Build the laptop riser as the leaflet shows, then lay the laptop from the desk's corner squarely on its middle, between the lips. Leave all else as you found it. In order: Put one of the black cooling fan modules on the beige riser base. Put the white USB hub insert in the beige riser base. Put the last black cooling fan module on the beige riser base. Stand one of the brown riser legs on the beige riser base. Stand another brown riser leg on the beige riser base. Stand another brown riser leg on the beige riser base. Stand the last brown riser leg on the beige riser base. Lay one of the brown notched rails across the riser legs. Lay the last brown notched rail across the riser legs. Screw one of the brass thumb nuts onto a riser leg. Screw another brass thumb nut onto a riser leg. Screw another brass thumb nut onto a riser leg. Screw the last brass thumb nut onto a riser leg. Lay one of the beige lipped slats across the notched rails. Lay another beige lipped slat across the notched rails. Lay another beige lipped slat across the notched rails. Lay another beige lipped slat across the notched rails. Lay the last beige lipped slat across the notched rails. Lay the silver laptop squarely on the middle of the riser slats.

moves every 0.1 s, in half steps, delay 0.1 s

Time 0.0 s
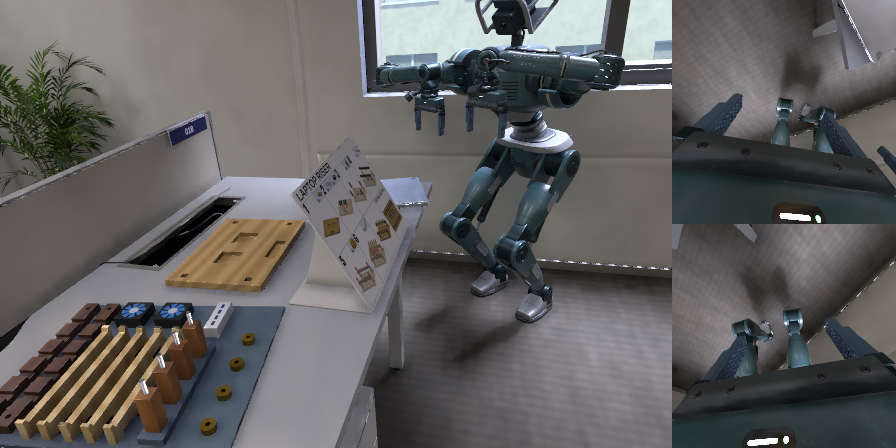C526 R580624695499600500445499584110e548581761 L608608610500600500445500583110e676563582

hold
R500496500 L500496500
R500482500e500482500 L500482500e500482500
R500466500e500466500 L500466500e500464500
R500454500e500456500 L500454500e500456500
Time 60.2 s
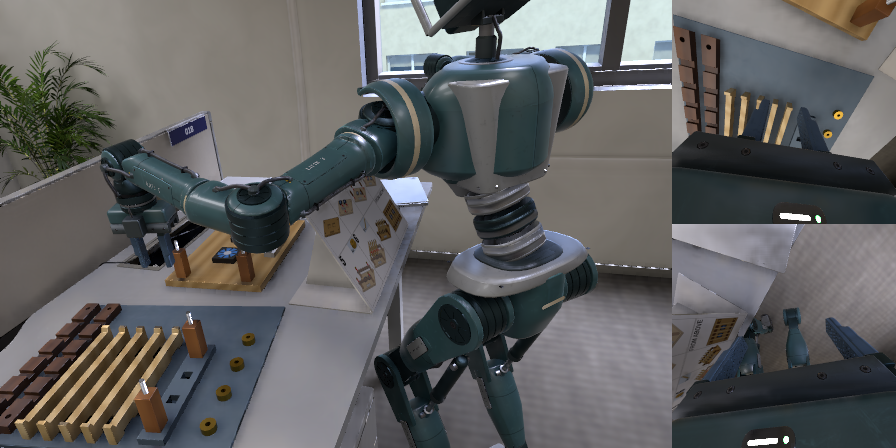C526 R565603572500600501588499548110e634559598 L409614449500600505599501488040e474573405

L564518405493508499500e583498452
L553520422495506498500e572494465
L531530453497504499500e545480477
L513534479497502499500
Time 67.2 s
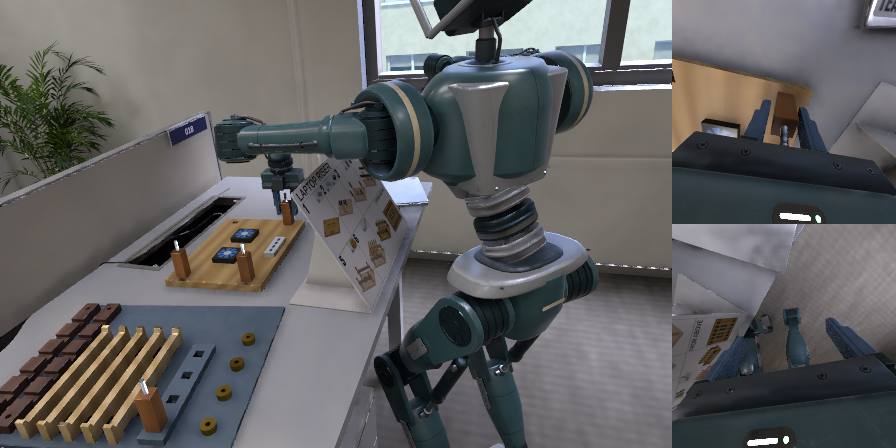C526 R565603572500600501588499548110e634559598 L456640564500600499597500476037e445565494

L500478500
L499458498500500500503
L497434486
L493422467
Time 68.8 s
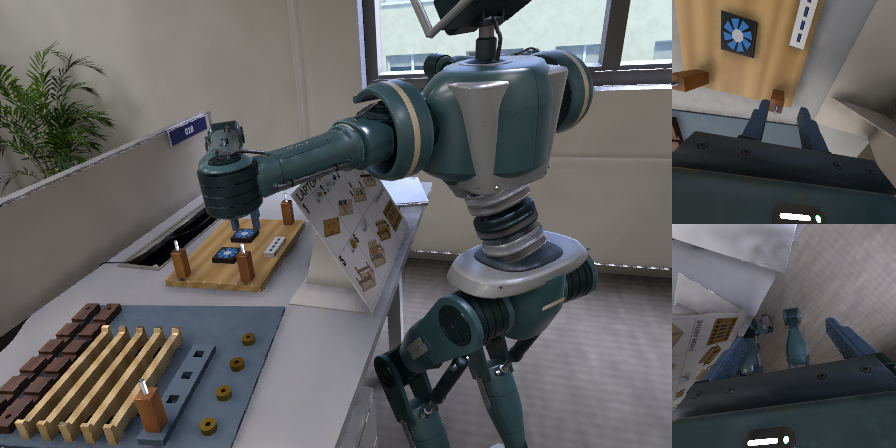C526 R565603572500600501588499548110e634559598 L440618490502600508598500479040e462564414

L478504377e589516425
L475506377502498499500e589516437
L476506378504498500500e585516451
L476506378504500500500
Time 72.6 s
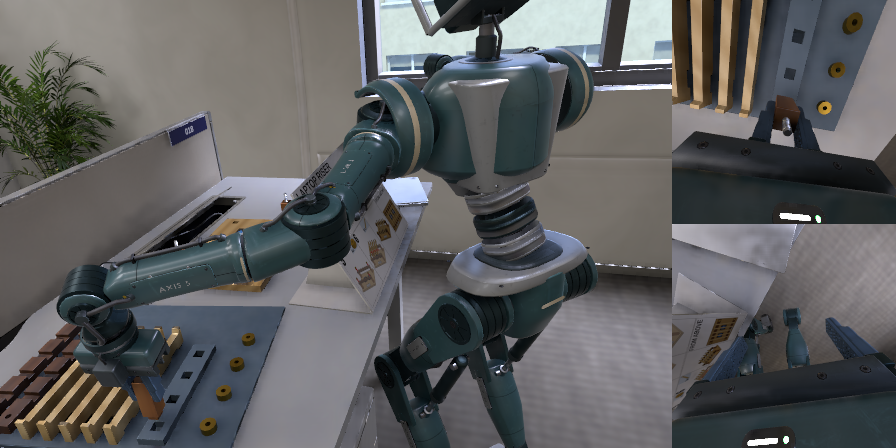C526 R565603572500600501588499548110e634559598 L418632393503598519599500485025e491571396

L497482618e502508499
L495488626500502500500
L495488626
L495488626502502499500
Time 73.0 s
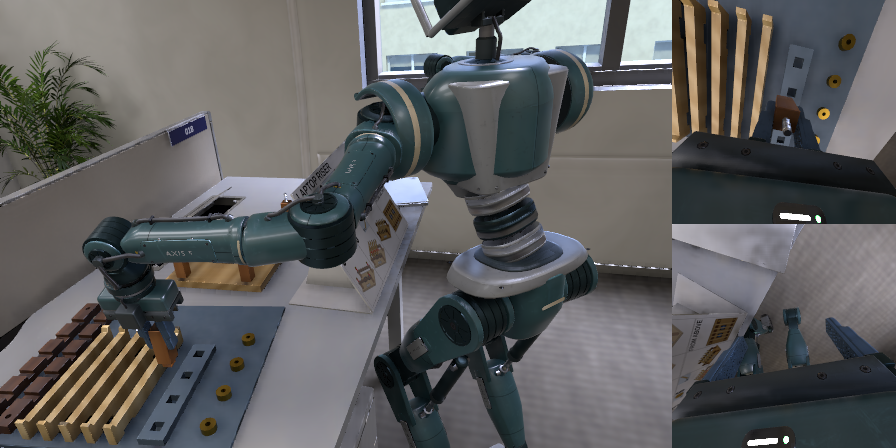C526 R565603572500600501588499548110e634559598 L418628415503598519599500484025e491572396

L495490626502502499500
L495492626e451500523
L497494625500502500500e448502526
L497498625e440500536
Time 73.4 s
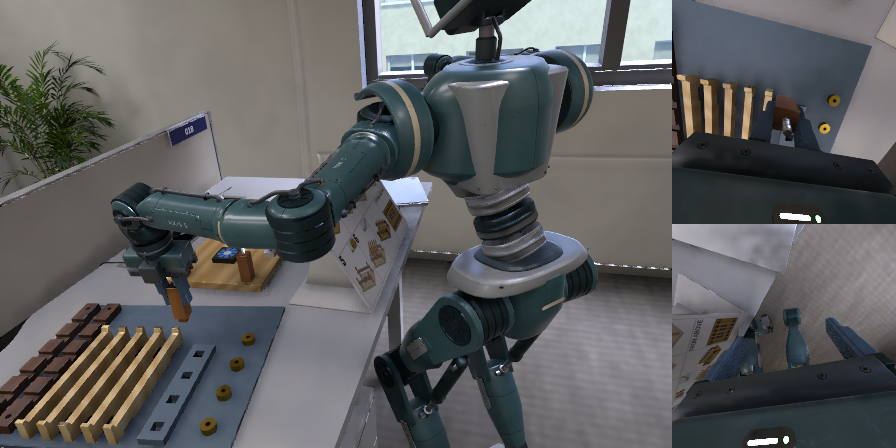C526 R565603572500600501588499548110e634559598 L417625447504598519598500483025e479571401

L495502626500502500500e436490540
L495502626e430488551
L497502625502502499500
L496498628
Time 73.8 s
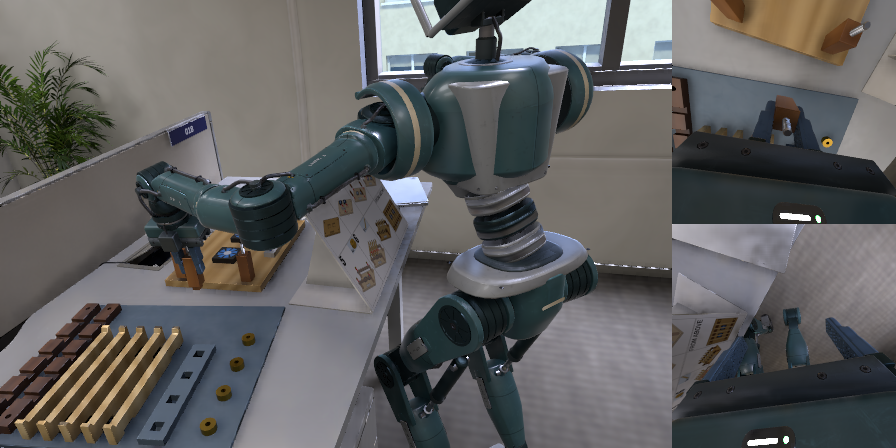C526 R565603572500600501588499548110e634559598 L417626475504598518598500481025e464569412

L497500625500502500500
L495500626
L495502626501502502500
L498500627
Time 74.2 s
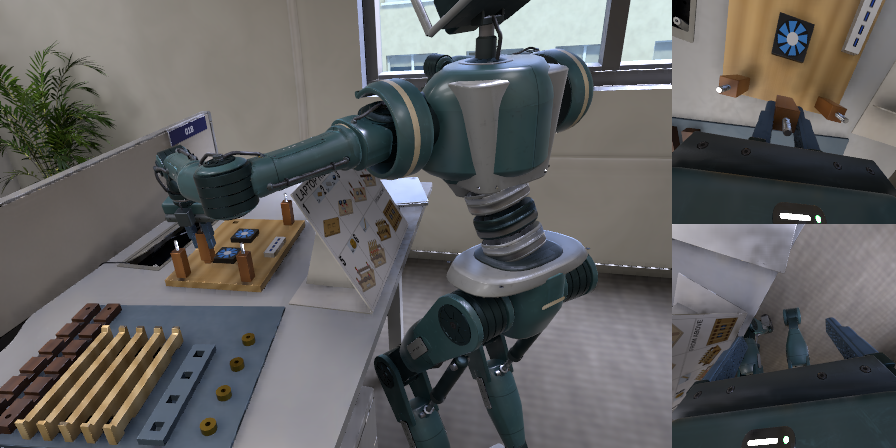C526 R565603572500600501588499548110e634559598 L416626503504598518598499480025e449562431

L498500627500502500500
L497500625500504500500
L498500627e473478620
L498500627e482484624
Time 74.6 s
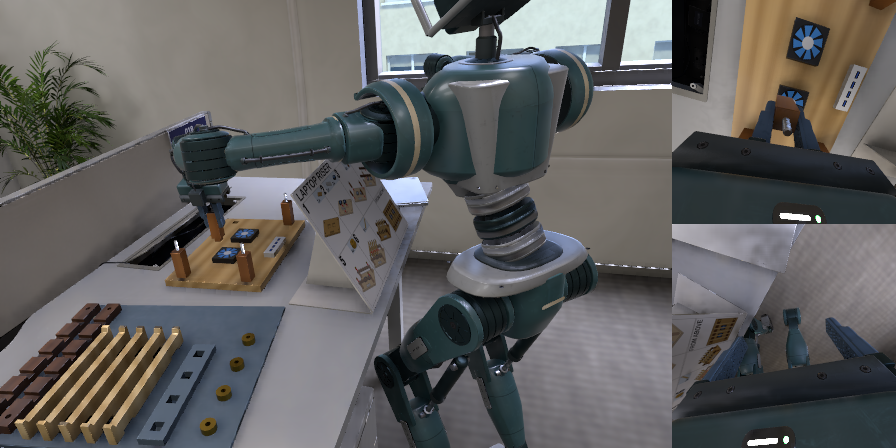C526 R565603572500600501588499548110e634559598 L416627531505598518597499478025e441557457

L495498626503502501500e493490627
L497502625
L497502623500502500500
L499512610
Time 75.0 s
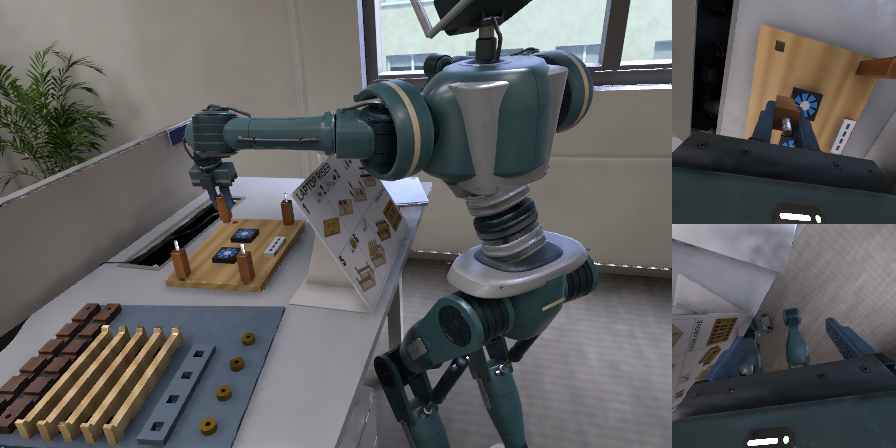C526 R565603572500600501588499548110e634559598 L415627555505598519597499477025e441556478

L499522590501502502500
L499530551
L496534518
L497522502
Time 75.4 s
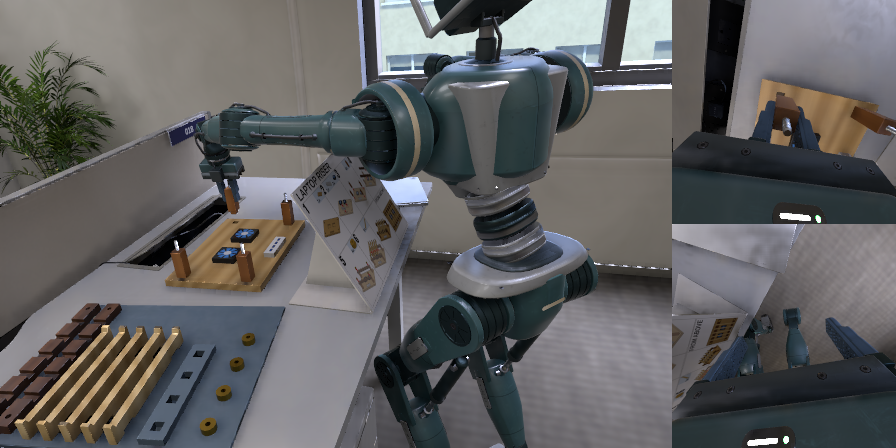C526 R565603572500600501588499548110e634559598 L415632575505598518597500476025e448562501

L500508500
hold
hold
L499500498
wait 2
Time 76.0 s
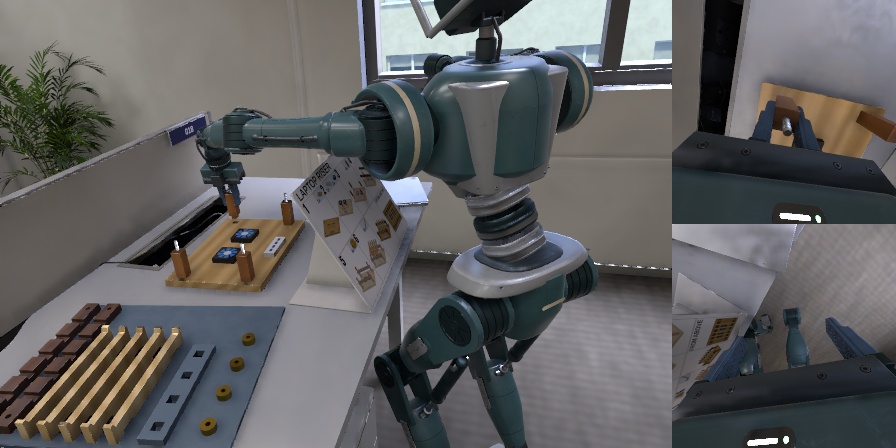C526 R565603572500600501588499548110e634559598 L415634575505598518597500476025e448563501

hold
L497510499
L496518497
L499518498
L500516500
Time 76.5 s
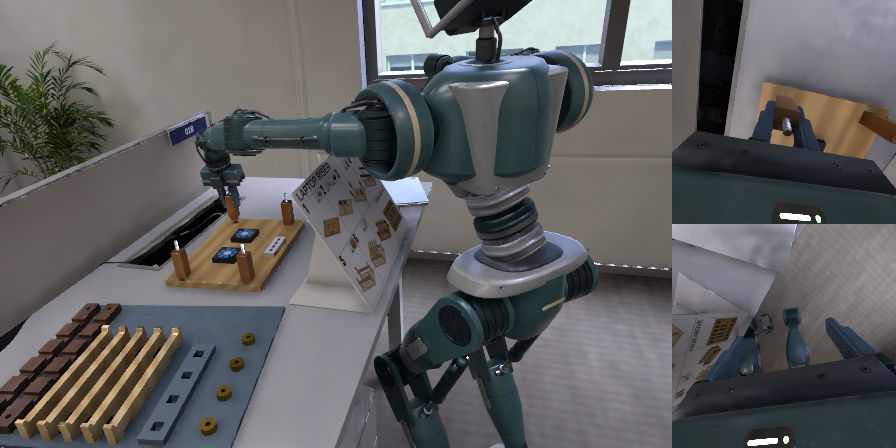C526 R565603572500600501588499548110e634559598 L414636575505598518597500476025e448564501

L500518500
L499520498
L499516498
hold
